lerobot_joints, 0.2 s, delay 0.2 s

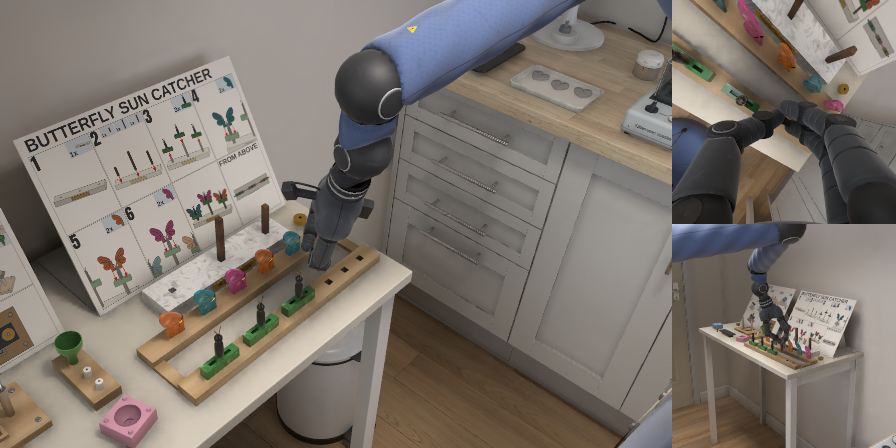R joints 102 16 -112 113 -70 -18 -140, 734 37 100, 37 1 -93, 76 -58 30, 0, tips 0 -11 176, 15 4 175, -15 12 178. Torso joints 735. Base. Camera 10 489 844, 65 -43 -63, -52 -85 6
{"j1.pos": 102.3, "j2.pos": 16.3, "j3.pos": -111.8, "j4.pos": 112.7, "j5.pos": -70.2, "j6.pos": -18.0, "j7.pos": -139.5, "grip.pos": 0, "thumb_x.pos": 0.0, "thumb_y.pos": -10.8, "thumb_z.pos": 175.5, "index_x.pos": 15.2, "index_y.pos": 3.7, "index_z.pos": 174.9, "middle_x.pos": -15.2, "middle_y.pos": 12.1, "middle_z.pos": 178.2, "t1.pos": 735.3, "forward.pos": 0.0, "left.pos": 0.0, "turn_left.pos": 0.0}

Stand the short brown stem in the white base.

{"j1.pos": 105.0, "j2.pos": 7.1, "j3.pos": -111.3, "j4.pos": 102.5, "j5.pos": -69.8, "j6.pos": -11.2, "j7.pos": -139.5, "grip.pos": 0, "thumb_x.pos": 0.0, "thumb_y.pos": -2.8, "thumb_z.pos": 171.9, "index_x.pos": 15.2, "index_y.pos": 2.6, "index_z.pos": 173.8, "middle_x.pos": -15.2, "middle_y.pos": 0.1, "middle_z.pos": 173.2, "t1.pos": 735.6, "forward.pos": 0.0, "left.pos": -0.1, "turn_left.pos": 0.0}
